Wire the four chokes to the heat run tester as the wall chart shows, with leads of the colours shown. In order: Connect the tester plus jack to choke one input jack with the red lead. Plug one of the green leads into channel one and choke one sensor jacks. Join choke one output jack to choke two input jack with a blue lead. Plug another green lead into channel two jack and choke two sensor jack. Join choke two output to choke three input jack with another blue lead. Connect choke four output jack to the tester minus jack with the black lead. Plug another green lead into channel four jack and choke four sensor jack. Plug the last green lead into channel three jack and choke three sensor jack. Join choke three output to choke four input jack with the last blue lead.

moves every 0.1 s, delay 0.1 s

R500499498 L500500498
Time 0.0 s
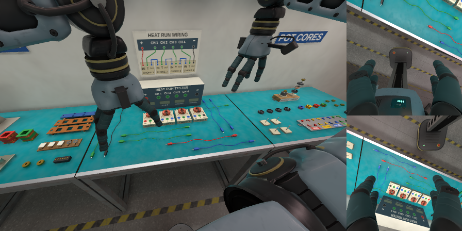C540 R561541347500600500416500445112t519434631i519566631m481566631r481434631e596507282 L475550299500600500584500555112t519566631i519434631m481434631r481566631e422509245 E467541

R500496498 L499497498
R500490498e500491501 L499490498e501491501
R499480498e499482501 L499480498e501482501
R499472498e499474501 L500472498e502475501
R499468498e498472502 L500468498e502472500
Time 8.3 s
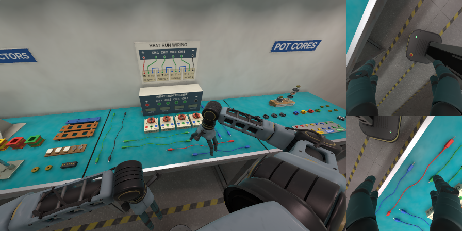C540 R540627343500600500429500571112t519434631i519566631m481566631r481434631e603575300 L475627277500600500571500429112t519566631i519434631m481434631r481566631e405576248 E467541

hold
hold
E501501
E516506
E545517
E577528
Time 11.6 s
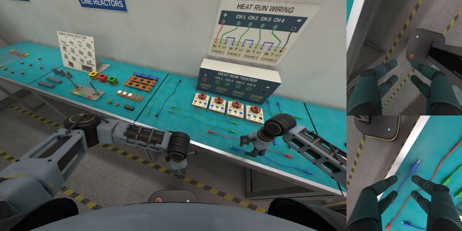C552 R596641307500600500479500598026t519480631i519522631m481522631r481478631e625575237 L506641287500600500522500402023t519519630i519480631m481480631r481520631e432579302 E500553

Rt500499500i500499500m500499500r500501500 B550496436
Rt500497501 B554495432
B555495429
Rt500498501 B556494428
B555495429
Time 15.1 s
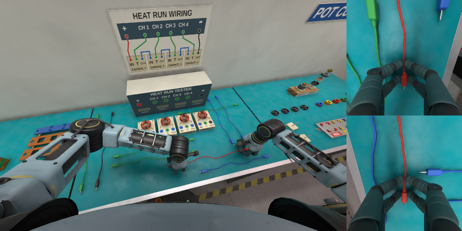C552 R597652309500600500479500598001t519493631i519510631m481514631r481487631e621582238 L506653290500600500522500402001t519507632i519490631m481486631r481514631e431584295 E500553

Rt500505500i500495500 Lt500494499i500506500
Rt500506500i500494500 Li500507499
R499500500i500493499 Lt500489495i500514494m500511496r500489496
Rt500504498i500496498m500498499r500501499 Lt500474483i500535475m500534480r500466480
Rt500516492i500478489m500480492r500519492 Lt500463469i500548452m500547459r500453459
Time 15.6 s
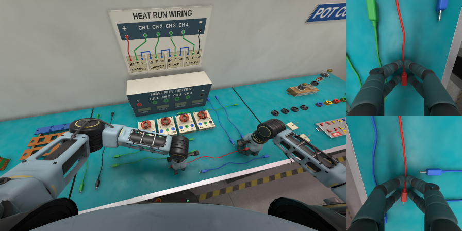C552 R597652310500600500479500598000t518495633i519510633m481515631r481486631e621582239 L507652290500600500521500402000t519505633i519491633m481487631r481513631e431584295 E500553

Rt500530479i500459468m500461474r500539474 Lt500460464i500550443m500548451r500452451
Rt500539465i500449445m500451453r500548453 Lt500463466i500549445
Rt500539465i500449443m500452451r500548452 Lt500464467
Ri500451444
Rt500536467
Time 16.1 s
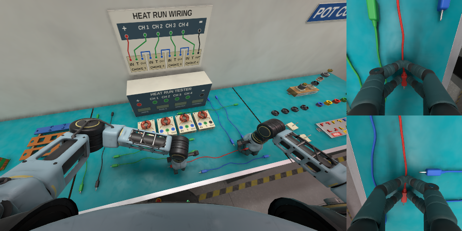C552 R597652309500600500479500598000t519499631i519507632m481511630r481490630e621582238 L506653290500600500522500402000t518502630i519493631m481489630r481511630e431584295 E500553

hold
hold
hold
Ri500451445
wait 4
R499489499 L499489499t500464468
R496478500501500500500 L500479500500501500500
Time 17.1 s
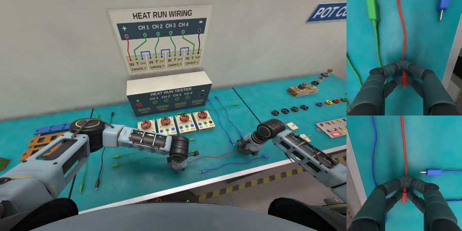C552 R597652309500600500479500598000t519499630i519508632m481511630r481490630e621582238 L506653290500600500522500402000t518501630i519493631m481489630r481511630e431584295 E500553

R481470502504501504500 L504471504500504498500
R461470504507501509500 L508470510499509497500e503484509
R443474506511502515500 L510472516499513496500
R431480509513502519500 L508475520499517496500
R425485511516503524500 L501478522498519496500
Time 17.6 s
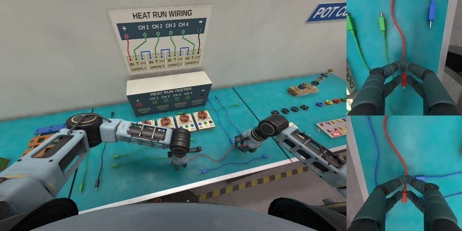C552 R587642311492599507480492598000t519499630i519508632m481511630r481490630e622580237 L509642293502600499514499401000t518501630i519493631m481489630r481511630e431579297 E500553

R423488513518503527500 L494480524499520497500
R423490514520504530500 L485483526499521498500
R423491514521504532500 L478484529499521498500
R422492514523504533500 L471486530499522499500
R422492512524503533500 L466486532500523500500
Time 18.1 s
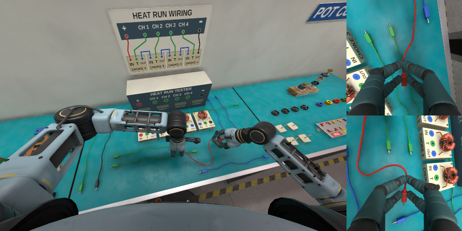C552 R555637317458585531493463593000t519499630i519508632m481511630r481490630e614592232 L506634303506600496485497401000t518501630i519493631m481489630r481511630e427573299 E500553

R421492508524503532500 L461487534500524500500
R421491504524504531500 L457487535501524500500
R421490499523504529500e451528479 L455488536501524500500
R420488495521505527500e453524485 L454487537501525501500
R420487491518506525500e456520492 L455487538501525501500
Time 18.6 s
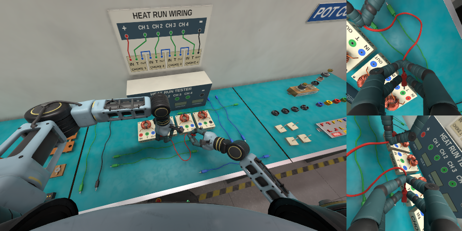C552 R522633321430545555520438576000t519499630i519508632m481511630r481490630e597606223 L491629317505600494453497412000t518501630i519493631m481489630r481511630e415567297 E500553

R420487488513506524500e460518500 L457487538502525500500
R421488487508507523500 L459487538502526500500
R421490487502507524500 L460487539503527500500
R422494491495509526500 L461487539503528500500
R425498496488510528500 L461488539503528500500
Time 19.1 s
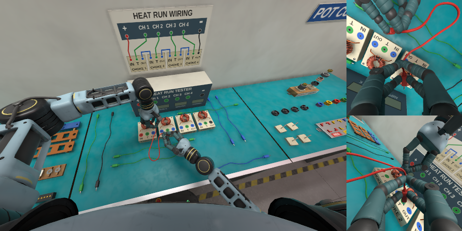C552 R490628318426509567549438561000t519499630i519508632m481511630r481490630e579614222 L473624334503600495424499435000t518501630i519493631m481489630r481511630e408561294 E500553

R436502505484511530500 L465490534502527500500e496491499
R448504513482511530500 L468493528502525500500e496490499
R459509519483509525500 L471498524502523500500e498494500
R465514521485506519500 L473503521502521501500
R469517519487502511500 L479511519501514501500
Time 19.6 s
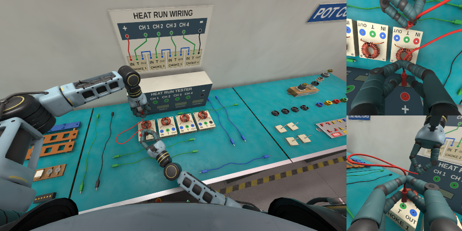C552 R463629322438495578578480560000t519499630i519508632m481511630r481490630e559618239 L457621349502600497405501470000t518501630i519493631m481489630r481511630e406558293 E500553

R474516515490500505500 L487518515501508501500
R483512509493499502500 L495516510
hold
R498502500
hold
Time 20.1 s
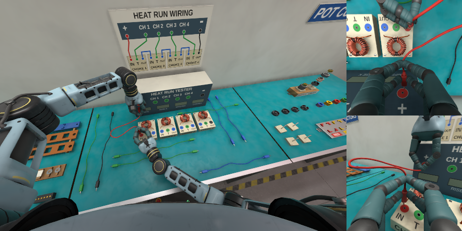C552 R455634327439499579579493561000t519499630i519508632m481511630r481490630e552617243 L452626354501600497402501480000t518501630i519493631m481489630r481511630e407560294 E500553

L500499499501500500500
L500499499
hold
hold
hold
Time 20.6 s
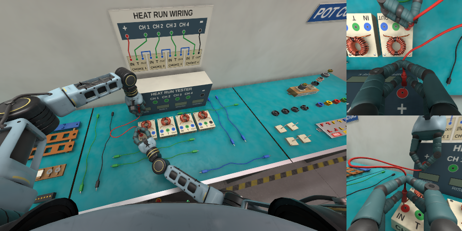C552 R455634327439500579579493561000t519499630i519508632m481511630r481490630e552617243 L452626354501600498402501480000t518501630i519493631m481489630r481511630e407560294 E500553

hold
R503500499 L503499499
hold
L503499499
hold
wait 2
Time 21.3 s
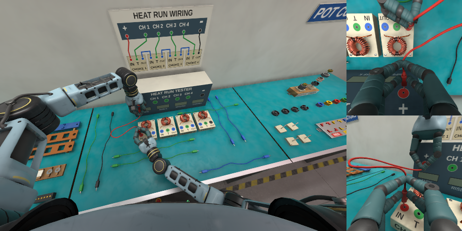C552 R455634327439500579579493561000t519499630i519508632m481511630r481490630e552617243 L453626354501600498402501480000t518501630i519493631m481489630r481511630e407560294 E500553

hold
R502497499501500501500
R504495499
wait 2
R501498499501500500500
R501499499
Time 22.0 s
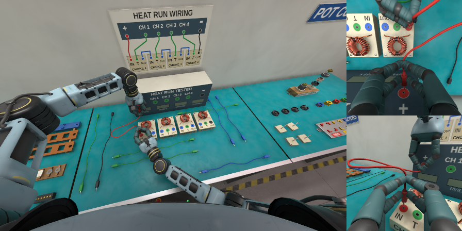C552 R456633327439499579579493561000t519499630i519508632m481511630r481490630e553617243 L453626354501600498402501480000t518501630i519493631m481489630r481511630e407560294 E500553

hold
hold
R501500499 L501498500
R501502499 L502497502499499500500
R502504500500499500500 L503496504498499501500
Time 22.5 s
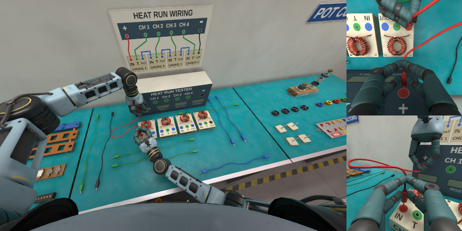C552 R456633327439498579579493561000t519499630i519508632m481511630r481490630e553617243 L453626354501600498402501480000t518501630i519493631m481489630r481511630e407560294 E500553

R502506500 L502497505
R502506500 L501498506
R501507499 L500499506
R500507499 L499499506
R500507499 L499500506
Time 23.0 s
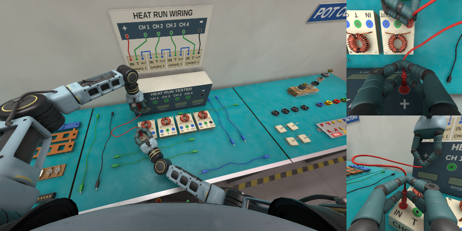C552 R456636327438498579578493562000t519499630i519508632m481511630r481490630e554617245 L453625357500600496402500479000t518501630i519493631m481489630r481511630e410560296 E500553

R501507500 L499500507
R501508500 L499500508
R501508501 L499500508
R500509501 L499500508
R500510501 L498500510
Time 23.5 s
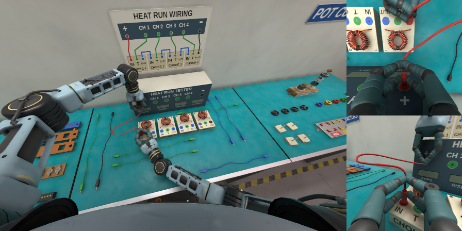C552 R456638328438498579578493562000t519499630i519508632m481511630r481490630e554617249 L452625360500600496402499479000t518501630i519493631m481489630r481511630e412560298 E500553

R500510501 L498501510
hold
hold
hold
R501503500t500535468m500452452r500546453 L500499502i500548446m500547452r500453452
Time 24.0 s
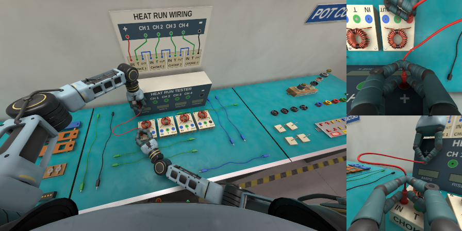C552 R456639328438497579579493561000t519499630i519508632m481511630r481490630e553617251 L452625361500600496402499479000t518501630i519493631m481489630r481511630e414560299 E500553

R502500498t500527478i500457460m500458465r500540466 L501498499t500473479i500542462m500541466r500459466
R502499498t500506494i500481487m500480489r500519490 L501498499t500495494i500518487m500518489r500481489
Rt500486500i500506498m500503499r500496500 L501498499t500515501i500492499m500495500r500505500
Rt500483501i500512500m500507501r500492501 Lt500518502i500486500m500491501r500509501
R503499497i500512501m500507501r500492501 L501496499t500516502i500487501m500490501r500510501
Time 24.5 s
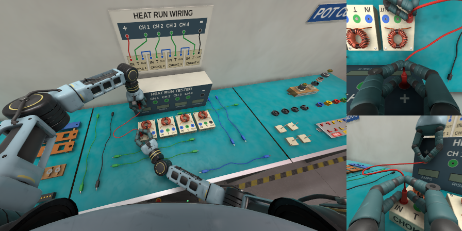C552 R456639327438499579578493562006t519488630i519510630m481514630r481486630e554617247 L452625360500600496402500479008t518513630i519488630m481485630r481515631e413560297 E500553

R507497491t500494501i500508501r500494501 L501489497t500508501
R512494483m500502500r500498500 L501479495500499500500t500502500m500497500r500503500
R518490475501497499500e526502483 L502469490499495500500r500499500
R523487469503492496500m500499500r500501500e537501482 L502463485498490500500m500501500r500499500
R526486468506484492500 L501463478498485501500
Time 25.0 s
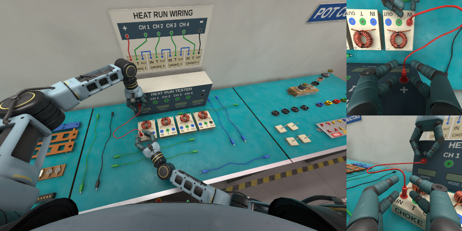C552 R461637321437499577577492563020t519482631i519518631m481519631r481481631e558618243 L453618358501600496403500476024t518520631i519480631m481479631r481521631e411558296 E500553

R526487469507476487500t500498500i500502500m500501500r500499500 L499468472498480502500
R528491474507471483500m500502500 L497476465500477503500e476489486
R529494480506469480500e547489501 L495483461501476504500e474490483
R533499488504469478500r500499500e539489505 L495491455502475504500
R537502494501471476500e536487515 L495498451502475504500
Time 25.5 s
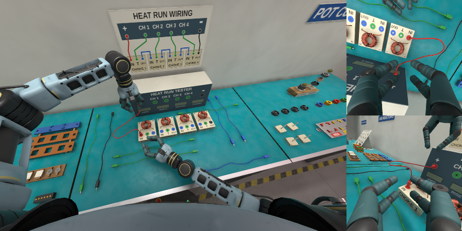C552 R471634310415510551547473584024t519480631i519520631m481520631r481481631e579616239 L451607346499600496414497449024t518520631i519480631m481480631r481520631e402553291 E500553

R542503502498473473500 L496506446502474504500
R546503508495476470500 L497512444501473504500
R550500512493480468500 L499518443500472504500
R552498513491484466500 L499522443499471505500
R552495512491489464500 L498526446498470505500
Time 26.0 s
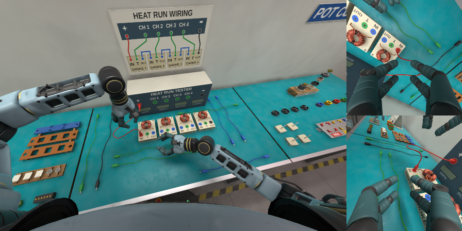C552 R490635311415550516499468595024t519480631i519520631m481520631r481480631e595607252 L450611322493600498443494418024t518520631i519480631m481480631r481520631e390554280 E500553

R551494511492493462500 L496529451497469505500
R549494509493497461500 L493532459497469505500
R546495509494499461500 L489534466497469504500e493509488
R542498511496501461500 L483536474499468502500
R538502514496502460500 L477538480501468500500
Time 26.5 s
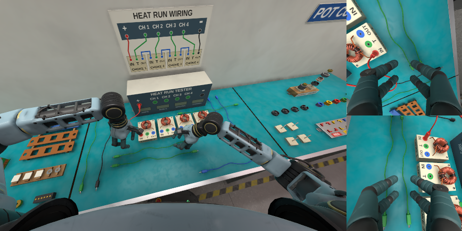C552 R509635314447585505481483597024t519480631i519520631m481520631r481480631e599599265 L447623306489599491480489403024t518520631i519480631m481480631r481520631e387557276 E500553

R532506519497502460500 L467538486506468496500
R525510522496502462500 L461537490509470494500
R517515519497501470500 L465533493510477494500
R510518514498501480500 L475528495508486495500
R505515507499500489500 L487519497
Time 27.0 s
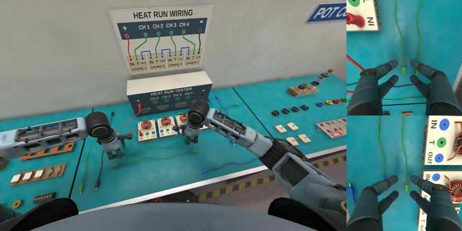C552 R522640322497600500477499597024t519480631i519520631m481520631r481480631e588594281 L434640302499600498522498402024t518520631i519480631m481480631r481520631e379559258 E500553

R503508503 L495509498503498499500
hold
R501500500
hold
L501500500500500500500
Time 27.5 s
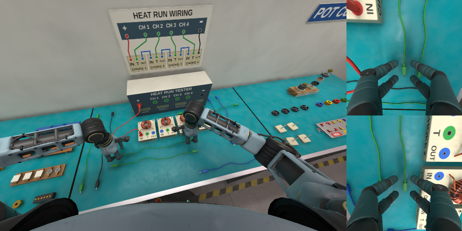C552 R522642323501600500477500597024t519480631i519520631m481520631r481480631e586594282 L432642301500600500524500403024t518520631i519480631m481480631r481520631e377559256 E500553

hold
hold
R501507500 L501507500
R501515500500500501500 L501515500
R501520500 L501521500
R501521499500499501500 L500522500
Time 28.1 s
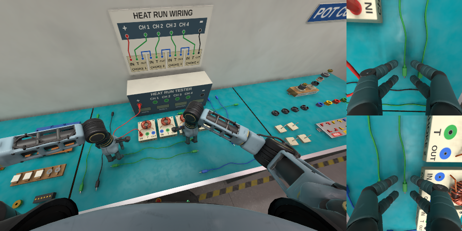C552 R522644323501600500477500597024t519480631i519520631m481520631r481480631e586595282 L432644302500600500524500403024t518520631i519480631m481480631r481520631e378560257 E500553

R501519499 L501519500
R501517499t500505500i500496500m500495500r500505500 L500516499500500500500t500494500i500504500m500505500r500495500
R501511499501500501500 L501511499
R501506499t500505500i500496500m500495500 Lt500494500i500504500m500505500r500495500
Rt500505500i500496500m500495500r500505500 Lt500494500i500504500m500505500r500495500
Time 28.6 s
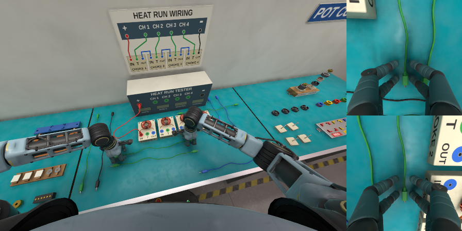C552 R522652323500600500476500597018t519483631i519518631m481517631r481483631e585597280 L432652302500600500524500403018t518516631i519482631m481483631r481517631e379562259 E500553

Rt500505500i500496500m500495500r500505500 Li500504500m500505500r500495500
Rt500505500i500496500m500495500 Lt500494500i500504501m500505500r500495500
Rt500505500i500496500m500500499r500499500 Lt500494500i500504501m500500499r500499500
Rt500505500i500496500m500500499 Lt500494499i500504500m500500499
Rt500505500i500496500 L500502500t500494500i500506500m500499500
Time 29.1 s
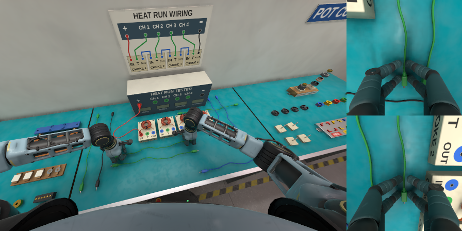C552 R522652323500600500476499597006t519491631i519512631m481513631r481486631e585597280 L432652302500600500524500403005t518509632i519488631m481487631r481514632e379563260 E500553

Rt500505500i500496500 Lt500494499
Rt500505500i500496500m500501500 Lt500494500i500506500
Rt500506499i500495500 Lt500498499i500505499
Ri500494499 Lt500483490i500525486m500524488r500476488
Rt500505499i500493499 Lt500469478i500544465m500543469r500457469
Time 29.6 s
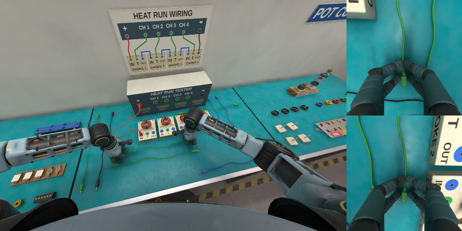C552 R522652324499600500476500597000t519495632i519510632m481515631r481485631e585597280 L432652303500600500524500403000t518505633i519489633m481485631r481514632e379563260 E500553

Rt500511494i500484492m500487495r500513495 Lt500461465i500551444m500550450r500451449
Rt500526483i500463474m500466479r500535479 Li500550445
Rt500537469i500451451m500453459r500547458 Lt500464468i500548447m500548451r500452450
Rt500539465i500450444m500452453r500547452
Ri500452446
